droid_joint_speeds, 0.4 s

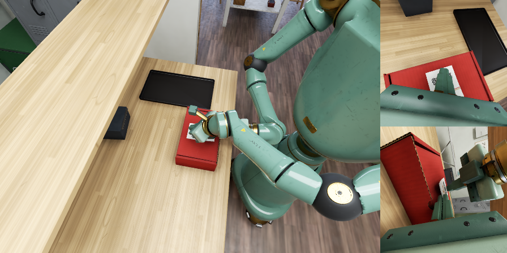R joints 35 18 -90 97 2 -130 60, 436 -106 88, 91 -36 -20, 18 -9 98, 0. L joints 70 2 -93 69 70 -49 34, 513 -143 95, 30 -52 -80, -83 -56 6, 0. Torso joints 385. Base. Camera 654 223 731, -18 -50 -85, -96 28 4

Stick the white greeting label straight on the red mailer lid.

[0.00, 0.00, 0.00, 0.00, 0.00, 0.00, 0.00, 1.00, -0.03, -0.03, -0.01, -0.07, -0.01, 0.04, -0.05, 1.00, -0.001, 0.000, 0.000, 0.000]
